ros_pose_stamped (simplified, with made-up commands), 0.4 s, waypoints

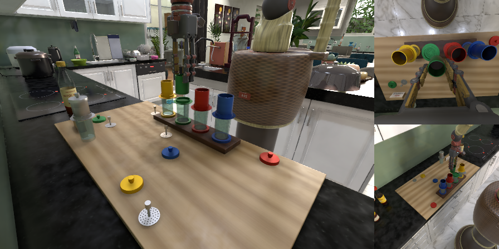R 533 -61 226, 0 1 -100, -3 100 1, 47. Camera 952 423 341, -61 -66 -43, -74 67 1
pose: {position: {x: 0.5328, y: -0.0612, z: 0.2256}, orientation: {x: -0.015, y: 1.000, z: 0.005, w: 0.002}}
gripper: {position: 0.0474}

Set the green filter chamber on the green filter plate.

pose: {position: {x: 0.5097, y: -0.0857, z: 0.2027}, orientation: {x: -0.015, y: 1.000, z: 0.001, w: -0.002}}
gripper: {position: 0.0384}
